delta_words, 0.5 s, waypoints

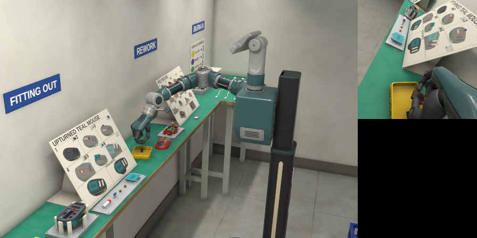R -169 806 1833, 0 100 0, -65 0 -76, 7, tips 18 32 107, 19 62 109, 6 45 63, -10 43 56, -22 42 51. Base. Camera 1656, 0 35 94, 100 -1 0

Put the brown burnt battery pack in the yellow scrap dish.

R right 3 down 51 tipaway 0 close 7t501518490i502482488m500499500r500500500l501499501 B500500500
